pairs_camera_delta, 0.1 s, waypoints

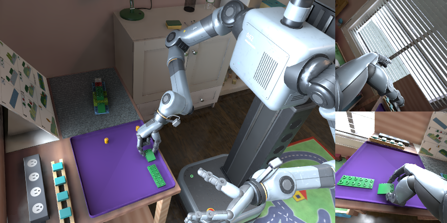R -74 156 1016, 4 90 43, -99 10 -13, 12, tips 13 27 123, 25 67 124, 6 44 68, -13 40 60. L 71 196 605, -95 -28 11, 28 -71 65, 96, tips 17 13 122, 29 -106 123, 6 -107 125, -18 -107 121. Base. Camera 849, 10 -71 -70

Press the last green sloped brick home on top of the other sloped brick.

R: position x=+1 y=-8 z=-8 rotation rx=-0.9 ry=-0.1 rz=+0.0 grip=-12 thumb thumb_x=+8 thumb_y=+29 thumb_z=-11 index index_x=-2 index_y=-28 index_z=-12 middle middle_x=+0 middle_y=+0 middle_z=-3 ring ring_x=+0 ring_y=+1 ring_z=-3 | L: position x=+0 y=+0 z=+0 rotation rx=-0.5 ry=+0.4 rz=+0.3 | base forward=+0 left=+0 turn_left=+0.0
